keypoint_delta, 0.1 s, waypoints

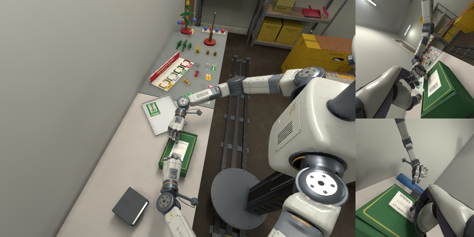R 8 816 430, -16 79 -60, -20 -62 -76, 0, tips 21 44 80, 18 45 124, 6 44 74, -10 40 66, -22 38 60. L -8 760 293, -16 78 61, -26 56 -79, 20, tips 15 -29 124, 24 -64 125, 6 -65 126, -10 -40 66, -21 -39 59. Base. Camera 909, 2 81 59, 100 -2 0

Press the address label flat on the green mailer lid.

R504511509500502502500502502t500501500i500502500m500500500r500500501l500500500 L501501500498502499500496506t500500500i500500500m500500500r500500500l500500499 B500500500
